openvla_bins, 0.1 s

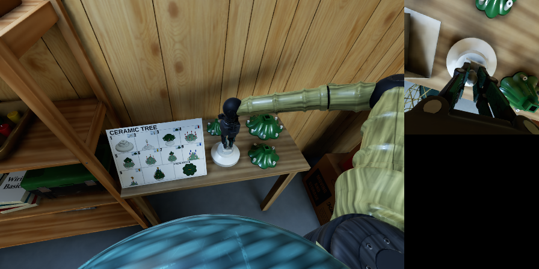R 129 40 934, 0 65 76, 97 -18 16, 18. Base. Head -19 49. Camera 847, 0 -65 -76

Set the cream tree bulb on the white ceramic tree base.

127 129 129 128 128 128 24 128 128 128 128 128
